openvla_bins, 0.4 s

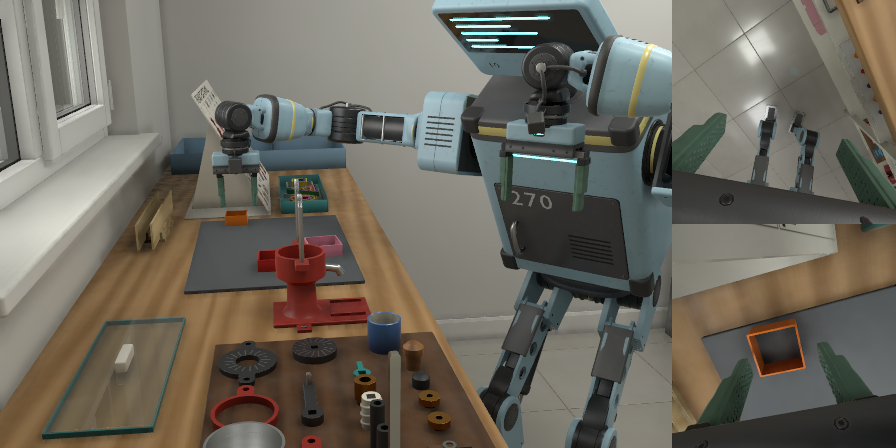R -239 -56 1718, 2 96 28, 100 -4 7, 65. L 331 -42 1130, 2 96 28, -78 -16 61, 110. Base. Camera 1328, -2 -96 -28

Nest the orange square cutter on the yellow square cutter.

123 136 129 128 128 128 151 128 128 128 128 128 128 255 128 128 128
